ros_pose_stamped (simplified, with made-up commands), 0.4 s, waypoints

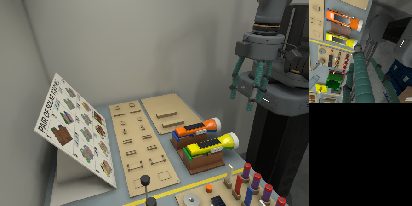R 333 191 1013, 7 -1 -100, -52 -85 -3, 75. Base. Camera 768 640 1324, -25 -84 -48, -95 31 -6
pose: {position: {x: 0.3327, y: 0.1906, z: 1.0133}, orientation: {x: -0.962, y: 0.270, z: -0.036, w: 0.006}}
gripper: {position: 0.0754}
base: {forward: 0.0000, left: 0.0000, turn_left: 0.000}

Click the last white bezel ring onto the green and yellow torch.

finished: true
